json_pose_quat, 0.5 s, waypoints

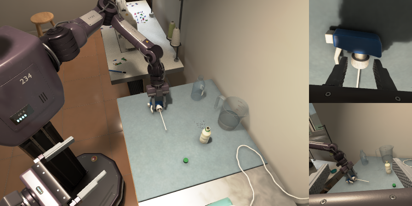R 418 -53 417, 18 98 -8, 96 -20 -18, 110. L 353 448 38, 24 -26 -93, 74 67 0, 44. Camera 668 -144 867, -32 55 -77, 87 49 -1
{"right": {"position": [0.418, -0.053, 0.417], "rotation": [0.479, -0.607, -0.415, -0.478], "gripper": 0.110}, "left": {"position": [0.353, 0.448, 0.038], "rotation": [0.167, 0.401, 0.898, -0.073], "gripper": 0.044}}

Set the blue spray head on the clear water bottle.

{"right": {"position": [0.419, -0.053, 0.417], "rotation": [0.479, -0.607, -0.415, -0.479]}, "left": {"position": [0.359, 0.441, 0.016]}}
